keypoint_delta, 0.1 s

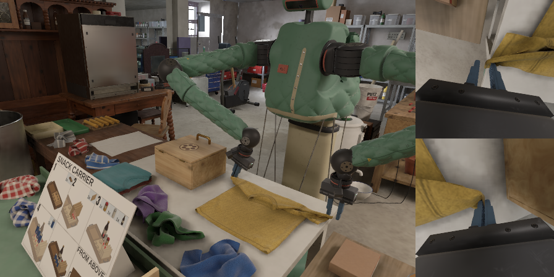R 138 595 1142, -23 95 21, -70 -31 64, 3. L 467 592 844, 0 100 0, -74 0 67, 23. Camera 616, 1 35 94, 100 -2 0

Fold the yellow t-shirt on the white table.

R500500500497498503503501497 L500500500490500509510500491
